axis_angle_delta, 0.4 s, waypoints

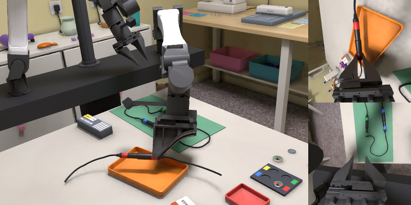R 258 65 925, 35 28 -89, -12 -93 -34, 34. L 592 -122 808, 45 -50 -74, -55 50 -67, 15. Camera 1154 -473 1259, -76 49 -43, 57 82 -8

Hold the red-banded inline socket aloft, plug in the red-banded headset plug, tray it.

right position: 0.0 0.1 0.1; rotation: -0.94 -0.27 -0.21 0.9
left position: 0.1 -0.1 -0.9; rotation: 0.54 0.81 -0.24 0.4; gripper: 0.5
